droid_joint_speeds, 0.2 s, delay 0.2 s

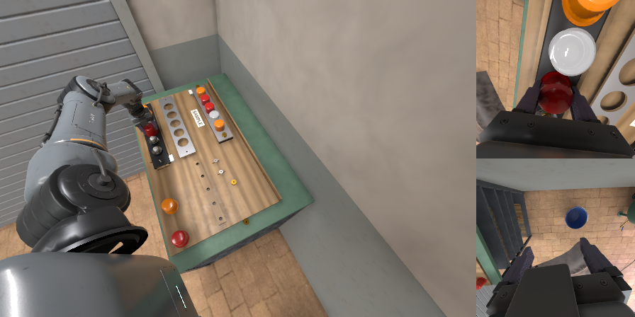R joints -36 132 16 130 -49 9 153, 363 -336 267, 0 0 -100, 0 -100 0, 94. L joints 29 82 -90 40 -36 36 -26, 150 832 52, 0 0 -100, 100 -5 0, 56. Torso joints 596. Base. Head 55 61. Camera 197 54 831, 27 40 -87, 82 -57 0

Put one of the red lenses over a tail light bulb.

[0.00, 0.00, 0.00, 0.00, 0.00, 0.00, 0.00, 0.00, 0.00, 0.00, 0.00, 0.00, 0.00, 0.00, 0.00, 0.28, 0.000, 0.000, 0.000, 0.00, 0.00, 0.00]
